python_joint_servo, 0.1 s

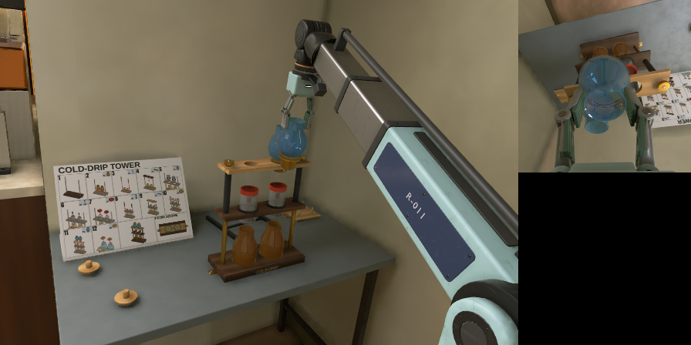R joints 12 116 132 132 0 -107 -2, 723 -137 1250, 15 -2 -99, 16 99 0, 51. Torso joints 673. Camera -78 466 1433, 81 -50 -32, -50 -86 9
arm.servo_j([0.203, 2.016, 0.132, 0.132, 0.007, -1.867, -0.040])
arm.gripper.move(0.051)
torso.move(0.673)

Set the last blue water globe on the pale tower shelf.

arm.servo_j([0.130, 2.012, 0.160, 0.160, 0.004, -1.929, -0.002])
arm.gripper.move(0.039)
